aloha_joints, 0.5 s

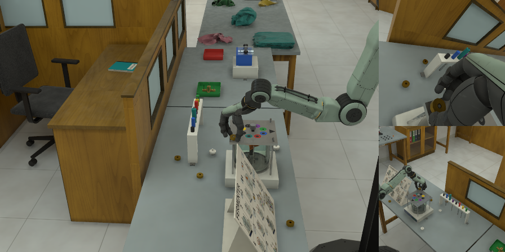R joints 16 10 101 -28 -87 48, 564 -224 236, 0 0 -100, 37 -93 0, 35, tips 19 27 149, 31 83 150, 7 80 149, -14 52 68. Torso joints 838. Base. Camera 1150 1223 1151, -24 -84 -49, -96 29 -3
[0.275, 0.170, 1.770, -0.494, -1.519, 0.832, 0.31, 0.019, 0.027, 0.149, 0.031, 0.083, 0.150, 0.007, 0.080, 0.149, -0.014, 0.052, 0.068, 0.838, 0.000, 0.000, 0.000]

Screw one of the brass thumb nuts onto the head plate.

[0.311, 0.219, 1.707, -0.482, -1.485, 0.812, 0.16, 0.021, 0.043, 0.146, 0.031, 0.082, 0.150, 0.007, 0.079, 0.149, -0.014, 0.052, 0.068, 0.838, 0.000, 0.000, 0.001]
